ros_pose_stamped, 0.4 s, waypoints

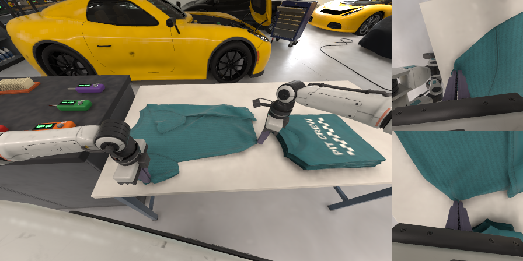R 566 -208 18, 0 0 -100, 96 -28 0, 2. L 296 237 15, 0 -1 -100, 98 18 0, 4. Base. Head 11 49. Camera 147 16 508, 65 13 -75, 20 -98 0
right_pose: {position: {x: 0.5661, y: -0.2076, z: 0.0175}, orientation: {x: 0.800, y: 0.600, z: 0.000, w: 0.002}}
right_gripper: {position: 0.0025}
left_pose: {position: {x: 0.2957, y: 0.2374, z: 0.0152}, orientation: {x: 0.642, y: 0.767, z: -0.002, w: 0.002}}
left_gripper: {position: 0.0038}
base: {forward: 0.0000, left: 0.0000, turn_left: 0.000}
head: {pan: 0.200, tilt: 0.852}

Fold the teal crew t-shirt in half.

right_pose: {position: {x: 0.5499, y: -0.2244, z: 0.0281}, orientation: {x: 0.746, y: 0.666, z: -0.004, w: 0.000}}
right_gripper: {position: 0.0026}
left_pose: {position: {x: 0.2955, y: 0.2382, z: 0.0178}, orientation: {x: 0.642, y: 0.767, z: -0.001, w: 0.002}}
left_gripper: {position: 0.0050}
